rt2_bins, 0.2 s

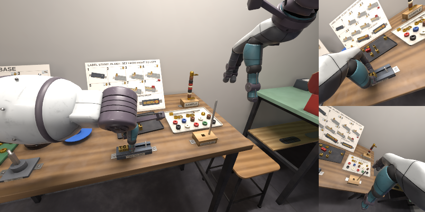R 659 -217 283, 0 0 -100, 100 0 0, 119, tips 21 -14 152, 30 130 154, 6 130 155. L 656 121 47, 2 0 -100, -94 -35 -2, 4, tips 22 -40 153, 24 -73 155, 9 -56 79. Camera 267 2 423, 88 2 -48, 3 -100 0

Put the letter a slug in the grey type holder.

0 128 128 128 128 128 128 0 128 128 128 128 128 128 128 128 128 128 128 128 128 128 128 245 127 134 129 128 123 130 128 128 128
